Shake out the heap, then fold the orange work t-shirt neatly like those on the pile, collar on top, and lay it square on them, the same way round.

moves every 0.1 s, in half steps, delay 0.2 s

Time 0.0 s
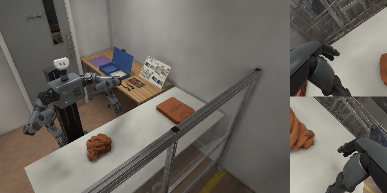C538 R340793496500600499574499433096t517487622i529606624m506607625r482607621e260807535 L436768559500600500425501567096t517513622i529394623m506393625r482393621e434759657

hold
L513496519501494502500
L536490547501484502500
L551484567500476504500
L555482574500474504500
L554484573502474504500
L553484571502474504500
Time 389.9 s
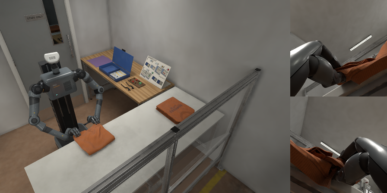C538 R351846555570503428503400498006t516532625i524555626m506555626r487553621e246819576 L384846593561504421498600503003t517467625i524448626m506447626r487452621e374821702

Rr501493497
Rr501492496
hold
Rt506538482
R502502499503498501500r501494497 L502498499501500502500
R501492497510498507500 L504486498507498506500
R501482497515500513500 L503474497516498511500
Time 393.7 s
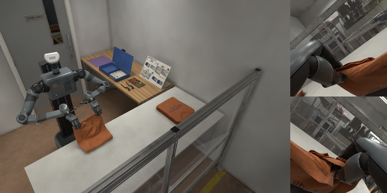C538 R359806544538584460556445438003t516535624i524554626m506555626r487546620e241796557 L395801580534584457447555565003t516467625i524448625m506447625r487452621e392803699

R514458483515502515500 L517456479517500514500
R514458483514502516500 L517454479517500514500
R515458485514502516500 L517456479516500512500
R514458483515500513500 L515460480514500511500
R514460483514500511500 L515460480513498510500e514462457
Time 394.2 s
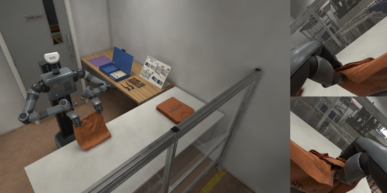C538 R363795540525593472562463431003t516535624i524554626m506555626r487546620e251788552 L400790575523593471441537572003t516467625i524448625m506447625r487452621e397796684

R514462483511502510500 L516460482513498510500
R514460483511502510500 L518460481511500510500
R514462483511500510500 L518462481511500510500
R514462483511500510500 L516462482511498510500
R514462483511502510500 L515462480513498510500
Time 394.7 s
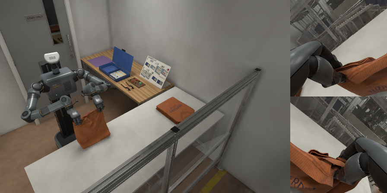C538 R367785536515597483564477427003t516535624i524554626m506555626r487546620e260780549 L404780570514597482437523574003t516467625i524448625m506447625r487452621e400786673

R514460483511502510500 L515460480513500510500
R515462485511500510500 L516460482511500510500
R511462486510500509500 L513462485510500507500
R508462492507500506500 L509464490506500504500
R504462494503500503500 L506464493503500503500
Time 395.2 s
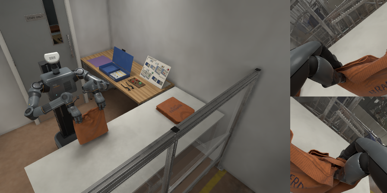C538 R370775532506600493565491425003t516535624i524554626m506555626r487546620e270772549 L408770565505600493435509576003t516467625i524448625m506447625r487452621e399776662

R503464497503500501500 L505464496
R505464496503500503500e513472501 L505462496503500501500
R505464496e515466500 L506464493503500503500
R504464494502500504500e519472503 L506464493503500503500
R504464494e517476504 L504464494503500503500
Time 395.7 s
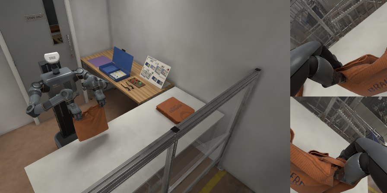C538 R372766531503600497565495425003t516535624i524554626m506555626r487546620e274764549 L409760564503600496435505576003t516467625i524448625m506447625r487452621e399769656

R504464494503500503500 L504464494
R504464494 L505464496501500502500
R505464496503500503500 L505464496503500503500
R505464496 L506464493503500503500
R503472497503500501500 L504472494
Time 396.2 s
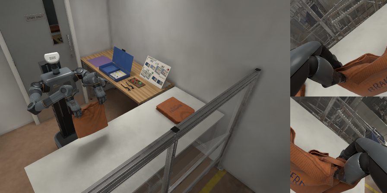C538 R372757529501600499565498424003t516535624i524554626m506555626r487546620e278759550 L411752562501600498435502576003t516467625i524448625m506447625r487452621e397763653

R501486497
hold
L501500502
hold
hold
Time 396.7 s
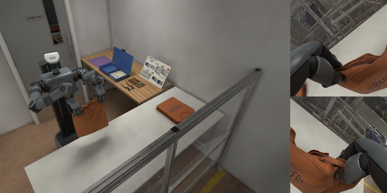C538 R373753528500600500566500424003t516535624i524554626m506555626r487546620e281755551 L411748561500600500435500576003t516467625i524448625m506447625r487452621e396758650

hold
L498498501
R497500499
L499498503501500502500
R498498501
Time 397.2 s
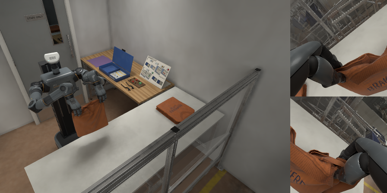C538 R373753528500600500565500424003t516535624i524554626m506555626r487546620e281755551 L411747562500600500435500576003t516467625i524448625m506447625r487452621e396758650

L498500501
hold
hold
hold
hold
hold
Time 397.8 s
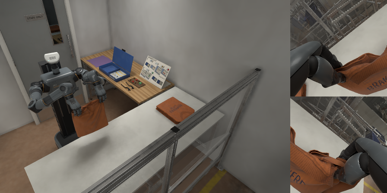C538 R373753528500600500565500424003t516535624i524554626m506555626r487546620e281755551 L411748562499600500435500576003t516467625i524448625m506447625r487452621e396758650

hold
B500500505
B500500515
B500500528
R504500505 L504498505 B500500540
R505498507499500503500 B500500550
R504498505 B500500559
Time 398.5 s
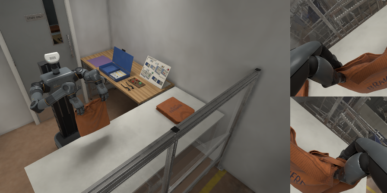C538 R382753535500600500571500429003t516535624i524554626m506555626r487546620e289755552 L418747571500600500430500571003t516467625i524448625m506447625r487452621e397758658

L502498504 B500500566
Lt506459480 B500500572
R499498503 L499500503 B500500576
R500498504 B500500579
B500500581
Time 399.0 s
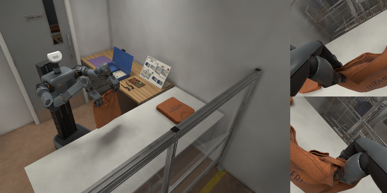C538 R413753565499600500586500448003t516535624i524554626m506555626r487546620e318755558 L439747608499600500415500552003t515467625i524448625m506447625r487452621e397758688

L499498503 B500500580
B500500577
B500500572
B500500566
B500500558
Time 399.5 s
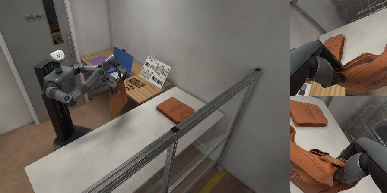C538 R438753608499600500597500475003t517535624i524555626m506555626r488546620e349755574 L450748657499600499403500525003t514466625i524448625m506446626r487452621e387758721

L498498496 B500500548
R498500496502500499500 B500500538
R498500495 B500500527
B500500515
R499498494 L498498495502500499500 B501500504
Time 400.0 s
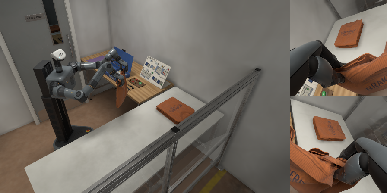C538 R446753636500600500600500492003t517535624i524555626m506555626r488546620e364755587 L450747686500600499400500509002t514466625i524449625m506446626r487452621e377758738

B506500498
L500500496 B514500495
B524500493
B532500491
B539500489
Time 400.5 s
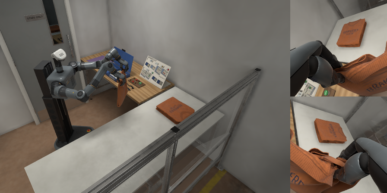C538 R449752635500600500600500492003t517535624i524555626m506555626r488546620e367755587 L453747686501600500400501508002t514466625i524449625m506446626r487452621e379758738

B546500487
R499500498 B552499486
B556499485
B560499484
B563499485
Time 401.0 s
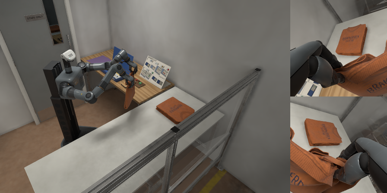C538 R474753624500600500599500487003t517535624i524555626m506555626r488546620e390755580 L481747674500600500401500514002t514466625i524449625m506446626r487452621e411758730

B564499484
B565499484
B564499484
B561499484
B557499485
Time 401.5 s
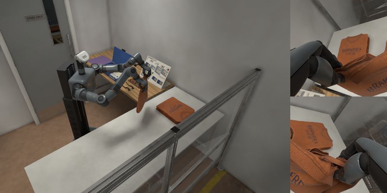C538 R506753609500600500598500481003t517535624i524555626m506555626r488546620e419755570 L515748658500600500402500519003t514466625i524449625m506446626r487452621e448758718

B553499486
B548499488
B542499490
B534500493
B526500495
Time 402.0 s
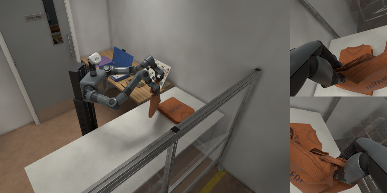C538 R528753595500600500597500476003t517535624i524555626m506555626r488546620e437755561 L540748645500600500403500524003t514466625i524448625m506446626r487452621e473758709

B518500496
B509500496
hold
hold
hold
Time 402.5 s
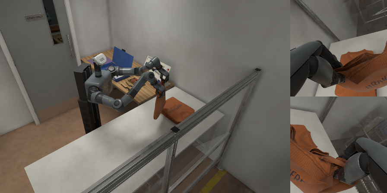C538 R537753590500600500597500475003t517535624i524555626m506555626r488546620e448755557 L550748639500600500403500526003t514466625i524448625m506446626r487452621e487758703

hold
hold
hold
hold
hold
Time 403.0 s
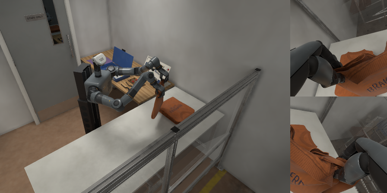C538 R537753590500600500597500475003t517535624i524555626m506555626r488546620e447755557 L549748639500600500403500526003t514466625i524448625m506446626r487452621e487758703

L498498501
hold
L500500500
hold
hold
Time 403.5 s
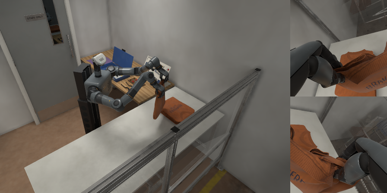C538 R536753590500600500597500475003t517535624i524555626m506555626r488546620e447755557 L549747639500600500403500526003t514466625i524448625m506446626r487452621e487758703

hold
hold
hold
hold
hold
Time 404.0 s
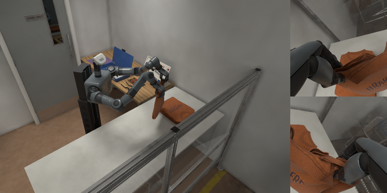C538 R536753590500600500597500475003t517535624i524555626m506555626r488546620e447755557 L549748639500600500403500526003t514466625i524448625m506446626r487452621e487758703

hold
hold
hold
hold
hold
